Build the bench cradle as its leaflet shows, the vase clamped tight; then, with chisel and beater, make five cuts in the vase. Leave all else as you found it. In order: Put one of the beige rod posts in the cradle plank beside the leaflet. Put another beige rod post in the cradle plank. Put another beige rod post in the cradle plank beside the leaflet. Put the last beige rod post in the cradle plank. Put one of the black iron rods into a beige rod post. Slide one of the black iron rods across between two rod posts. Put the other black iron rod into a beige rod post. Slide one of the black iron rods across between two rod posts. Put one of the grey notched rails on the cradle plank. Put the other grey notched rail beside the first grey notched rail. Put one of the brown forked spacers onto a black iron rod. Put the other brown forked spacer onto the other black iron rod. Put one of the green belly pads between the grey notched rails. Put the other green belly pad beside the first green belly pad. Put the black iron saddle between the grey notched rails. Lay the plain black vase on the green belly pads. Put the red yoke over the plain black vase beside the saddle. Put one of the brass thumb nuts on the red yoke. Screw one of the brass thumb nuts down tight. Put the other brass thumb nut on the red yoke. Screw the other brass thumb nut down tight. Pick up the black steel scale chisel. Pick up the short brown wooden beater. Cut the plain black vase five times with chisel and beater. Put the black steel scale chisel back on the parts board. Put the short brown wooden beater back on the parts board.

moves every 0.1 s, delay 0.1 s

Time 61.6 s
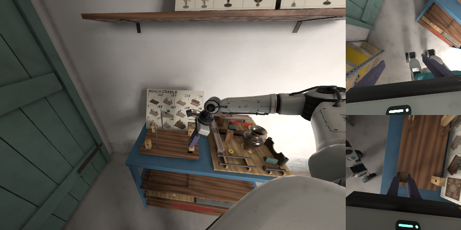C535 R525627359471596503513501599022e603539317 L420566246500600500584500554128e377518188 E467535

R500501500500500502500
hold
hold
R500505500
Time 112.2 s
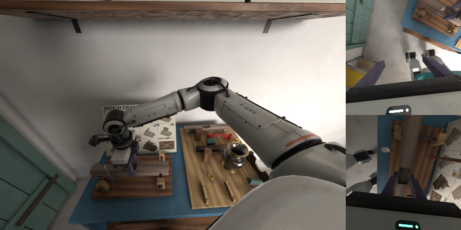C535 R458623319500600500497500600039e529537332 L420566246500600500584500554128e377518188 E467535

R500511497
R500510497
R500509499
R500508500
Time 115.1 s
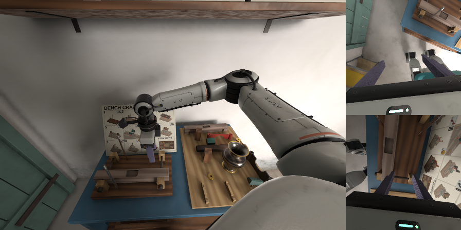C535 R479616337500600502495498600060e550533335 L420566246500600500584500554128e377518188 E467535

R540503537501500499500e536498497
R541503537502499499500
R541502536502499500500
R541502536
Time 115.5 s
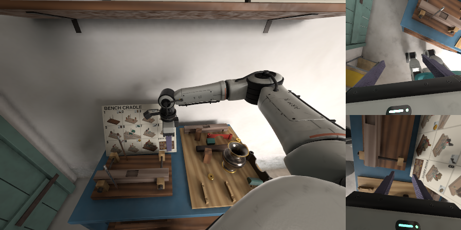C535 R497617353500600504494496600060e567533334 L420566246500600500584500554128e377518188 E467535

R540502536501500500500
R540502536502499499500
R541503536
R541503536502500500500
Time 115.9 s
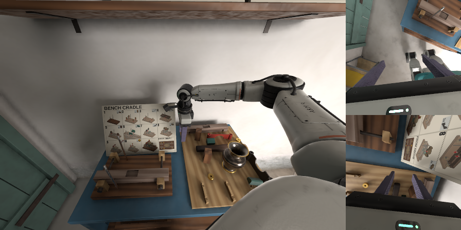C535 R516618369500600505493495600060e579535331 L420566246500600500584500554128e377518188 E467535

R540502537e514500494
R540502537502499500500
R540502536
R541503536
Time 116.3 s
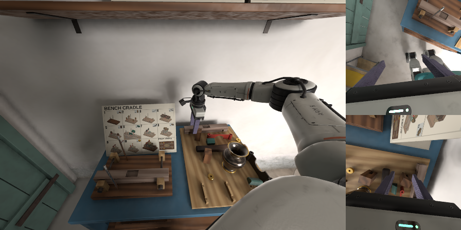C535 R534620385499600507492493599060e586537328 L420566246500600500584500554128e377519188 E467535

R541502537502500500500
R540503536
R538504535502499500500
R534508531502499499500
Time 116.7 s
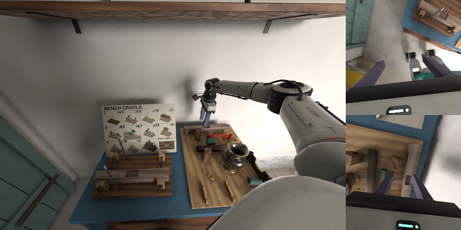C535 R550620399499600508492492599060e585539328 L420566246500600500584500554128e377519188 E467535

R522514521
R510518510
R502513504501500500500
hold
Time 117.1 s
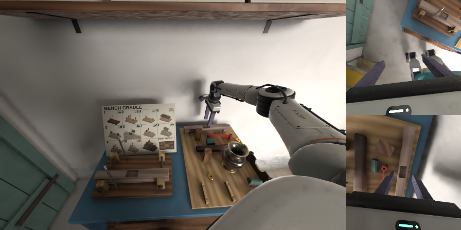C535 R561627409499600509491490599060e579544331 L420566246500600500584500554128e377519188 E467535

hold
hold
R500511500
R501522500
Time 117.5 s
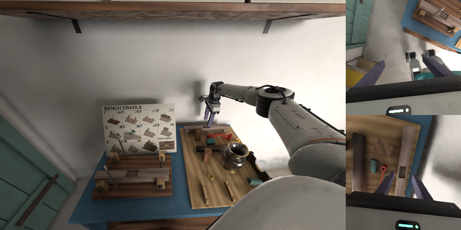C535 R561628409499599510491490599060e579544331 L420566246500600500584500554128e377519188 E467535

R500528501
R500528502
R500526501
R500521501
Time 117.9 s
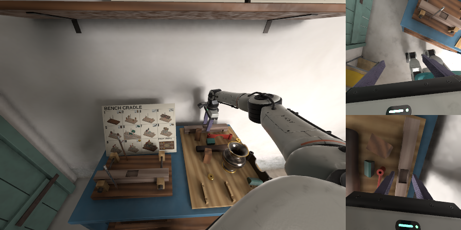C535 R561638409499600510491490599060e575550332 L420566246500600500584500554128e377519188 E467535

R500511501
hold
hold
R500500500501500500460
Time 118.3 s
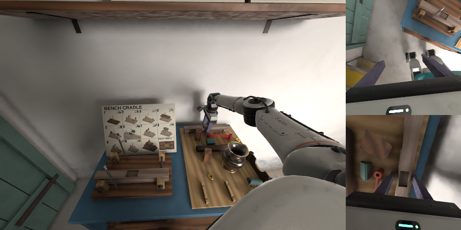C535 R561644409499599510491490599060e572554332 L420566246500600500584500554128e377519188 E467535

R500500500501500500460
R500500500500500500460
hold
R500500500500500500460
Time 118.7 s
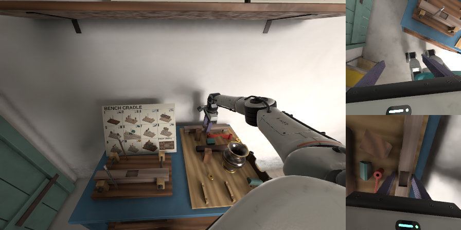C535 R561644409499599511491489599044e573553332 L420566246500600500584500554128e377519188 E467535

R500500501500500500490
R500500501500500500490
R500500500500500500490
hold
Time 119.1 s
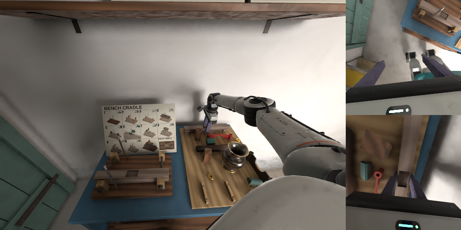C535 R561644409499599510491490599039e572554332 L420566246500600500584500554128e377519188 E467535

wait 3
R500488501
R500475501
R500460500
R500450499e516471497
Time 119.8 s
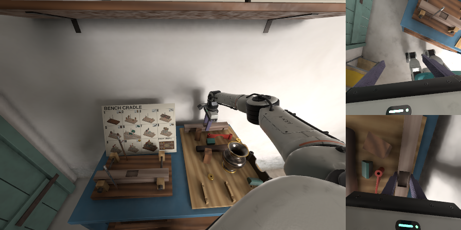C535 R561641409499599510491490599039e574550331 L420566246500600500584500554128e377518188 E467535

R500445500
R499446499
R497447495
R495449489
